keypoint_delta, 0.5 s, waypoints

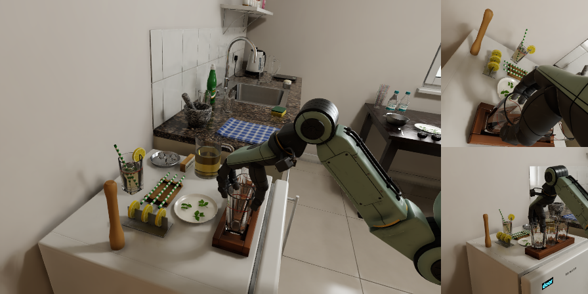R 82 387 503, 0 100 0, -81 0 58, 60, tips 19 16 148, 28 94 150, 5 96 150, -16 89 146. Camera 527, 4 45 89, 100 -9 0

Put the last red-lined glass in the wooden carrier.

R500526500487500509512499491t500517498i499492499m500493499r500500500
